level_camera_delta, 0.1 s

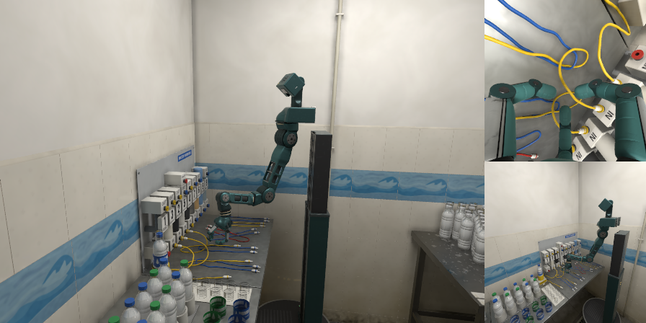R -154 743 1516, -51 85 -11, -86 -49 17, 30, tips 0 -23 136, 21 12 137, -20 12 137. Base. Camera 849, 0 20 98, 100 -1 0

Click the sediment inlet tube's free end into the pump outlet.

R498501499500500500499t500500500i500500500m500500500 B519501547
